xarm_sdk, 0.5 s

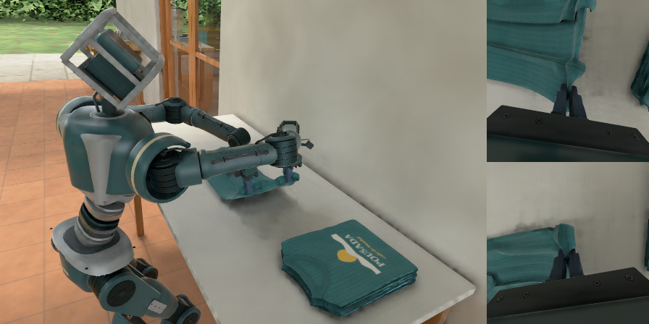R 586 -253 126, 9 -3 -100, -34 -94 0, 7. L 417 -200 125, 22 -9 -97, -34 -94 1, 7. Base. Camera -393 -865 757, 68 58 -45, 67 -74 6
right.set_servo_cartesian([585.6, -252.6, 125.7, -179.9, -5.7, -19.8])
right.set_gripper_position(56)
left.set_servo_cartesian([416.6, -200.0, 125.2, 179.3, -13.8, -19.6])
left.set_gripper_position(53)
base.move(0.0, 0.0, 0.0)

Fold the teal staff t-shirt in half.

right.set_servo_cartesian([590.9, -235.0, 176.1, -180.0, -5.7, -19.8])
right.set_gripper_position(37)
left.set_servo_cartesian([421.0, -182.1, 174.9, 179.3, -13.7, -19.6])
left.set_gripper_position(37)
